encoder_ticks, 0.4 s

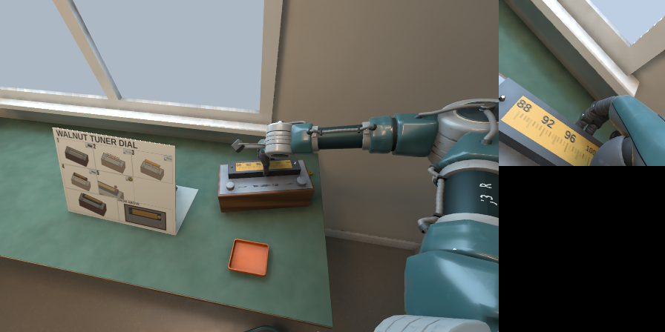R joints 99 53 -115 111 49 -62 83, 568 -192 939, 0 0 -100, 98 -18 0, 56, tips 15 12 124, 24 82 125, 6 83 125, -10 40 66, -21 39 60. Torso joints 712. Base. Camera 131 -25 1433, 66 -17 -73, -26 -97 0
3171,2655,743,3310,2607,1345,2994,56,15,12,124,24,82,125,6,83,125,-10,40,66,-21,39,60,712,0,0,2048

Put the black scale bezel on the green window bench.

3177,2651,729,3309,2604,1352,3003,36,17,42,118,23,68,123,6,68,122,-10,40,63,-20,39,57,709,0,0,2048
